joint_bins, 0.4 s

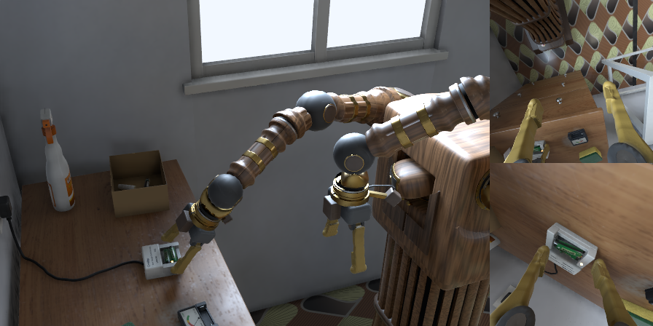R joints 113 -17 18 44 -48 -51 40, 698 -62 46, 52 -25 -82, -2 95 -30, 72. L joints 161 10 22 110 -20 -57 29, 407 167 156, 0 0 -100, 0 100 0, 100. Torso joints 298. Camera 851 873 824, -28 -82 -51, -94 33 0

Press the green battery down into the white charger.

126 130 130 126 130 131 129 151 128 128 128 128 128 128 128 255 128
